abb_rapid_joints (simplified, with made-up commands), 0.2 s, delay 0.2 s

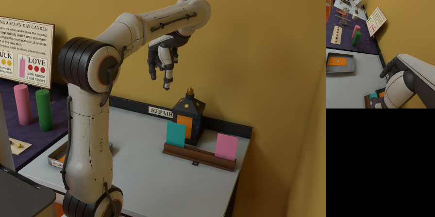R joints 3 -4 92 7 91 -94, 531 103 1224, -1 1 -100, 50 86 0, 45, tips 21 21 176, 21 112 178, 9 62 105, -14 57 94, -31 56 84. Torso joints 488. Base. Camera -410 -451 1667, 77 44 -45, 51 -86 4
MoveAbsJ [3.5,-3.9,92.2,7.1,90.7,-93.7], v10, fine, tool0;
g_MoveTo 45.0;
Set_thumb [20.8,20.8,176.4];
Set_index [21.0,112.1,178.3];
Set_middle [8.8,62.1,105.5];
Set_ring [-13.8,56.7,93.9];
Set_little [-30.7,55.5,84.3];
Set_torso [487.8];
Set_base [0.0,0.0,0.0];

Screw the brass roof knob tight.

Stop;
